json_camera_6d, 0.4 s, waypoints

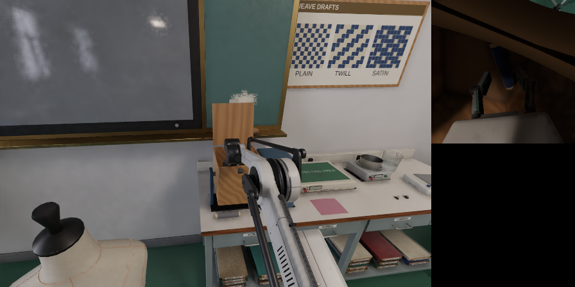R 81 239 1066, -2 92 39, -81 22 -55, 58. Base. Camera 800, 0 -92 -40
{"arm": {"position": [0.081, 0.239, 1.066], "rotation": [0.592, 0.323, -0.738, -0.805, 0.218, -0.551], "gripper": 0.058}, "base": [0.000, 0.000, 0.000]}

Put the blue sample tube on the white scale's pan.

{"arm": {"position": [0.080, 0.270, 1.078], "rotation": [0.593, 0.322, -0.738, -0.805, 0.218, -0.552], "gripper": 0.058}, "base": [0.000, 0.000, 0.000]}
